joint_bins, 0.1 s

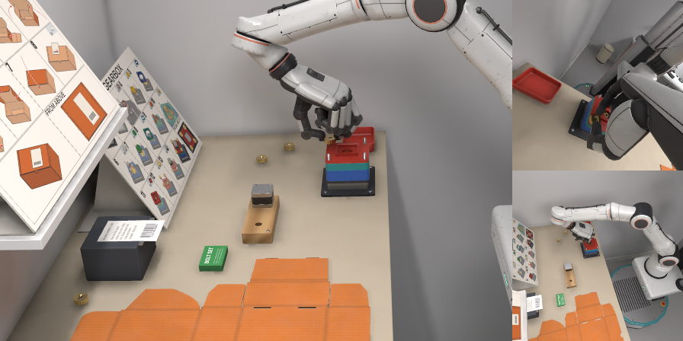R joints 24 39 71 -64 137 110, 510 -279 886, -4 -1 -100, -99 10 4, 7, tips 23 46 155, 25 84 156, 9 63 92, -14 60 83, -31 59 75. Torso joints 405. Base. Camera 423 1433 1677, 13 -89 -44, -99 -11 -9

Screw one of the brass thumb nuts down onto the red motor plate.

137 132 122 146 133 158 0 128 128 128 128 128 128 128 128 127 128 128 128 128 128 127 128 128 128 128
